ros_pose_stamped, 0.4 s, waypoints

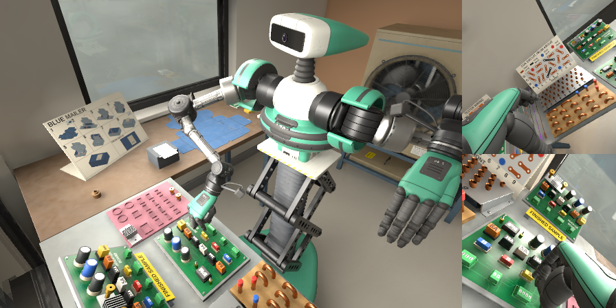R 435 -47 55, 1 0 -100, 100 1 1, 0, tips 21 44 80, 18 46 124, 6 44 74, -10 40 66, -22 39 60. L 297 420 394, 0 -1 -100, -100 0 0, 96, tips 15 12 123, 21 -106 124, 4 -106 125, -13 -107 122, -28 -104 102. Base. Camera 775 449 783, -56 -60 -57, -73 69 0
right_pose: {position: {x: 0.4347, y: -0.0470, z: 0.0552}, orientation: {x: 0.702, y: 0.712, z: 0.004, w: 0.004}}
right_gripper: {position: 0.0000}
right_thumb: {thumb_x: 0.0210, thumb_y: 0.0442, thumb_z: 0.0802}
right_index: {index_x: 0.0177, index_y: 0.0462, index_z: 0.1240}
right_middle: {middle_x: 0.0059, middle_y: 0.0438, middle_z: 0.0743}
right_ring: {ring_x: -0.0099, ring_y: 0.0402, ring_z: 0.0665}
right_little: {little_x: -0.0222, little_y: 0.0389, little_z: 0.0595}
left_pose: {position: {x: 0.2973, y: 0.4202, z: 0.3940}, orientation: {x: 0.708, y: -0.707, z: 0.002, w: 0.003}}
left_gripper: {position: 0.0960}
left_thumb: {thumb_x: 0.0151, thumb_y: 0.0120, thumb_z: 0.1231}
left_index: {index_x: 0.0211, index_y: -0.1057, index_z: 0.1242}
left_middle: {middle_x: 0.0040, middle_y: -0.1062, middle_z: 0.1253}
left_ring: {ring_x: -0.0125, ring_y: -0.1069, ring_z: 0.1215}
left_little: {little_x: -0.0281, little_y: -0.1044, little_z: 0.1022}
base: {forward: 0.0000, left: 0.0000, turn_left: 0.000}

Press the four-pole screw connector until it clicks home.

right_pose: {position: {x: 0.4049, y: -0.0505, z: 0.0560}, orientation: {x: 0.702, y: 0.712, z: 0.002, w: 0.004}}
right_thumb: {thumb_x: 0.0214, thumb_y: 0.0439, thumb_z: 0.0808}
right_index: {index_x: 0.0175, index_y: 0.0472, index_z: 0.1249}
right_middle: {middle_x: 0.0059, middle_y: 0.0438, middle_z: 0.0742}
right_ring: {ring_x: -0.0100, ring_y: 0.0402, ring_z: 0.0664}
right_little: {little_x: -0.0220, little_y: 0.0384, little_z: 0.0600}
left_pose: {position: {x: 0.2966, y: 0.4203, z: 0.3939}, orientation: {x: 0.708, y: -0.706, z: 0.002, w: 0.003}}
base: {forward: 0.0000, left: 0.0001, turn_left: 0.000}
